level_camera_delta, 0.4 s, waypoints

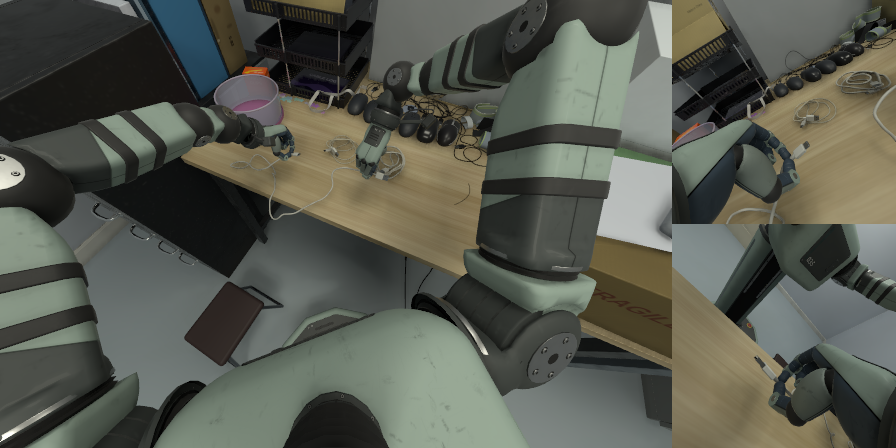R 85 436 377, -1 100 -1, -57 -1 -82, 0, tips 15 33 90, 16 44 92, 5 38 53, -8 36 47. L -122 451 459, 36 93 -7, -30 5 -95, 0, tips 15 -31 91, 16 -43 92, 5 -36 58, -8 -35 51. Camera 1283, 0 88 48, 100 0 0

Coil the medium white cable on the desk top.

R540501487500475500500t502514491i503486490m500500500r500500500 L480406492486486454500t501495498i501506497m500500500r500500501
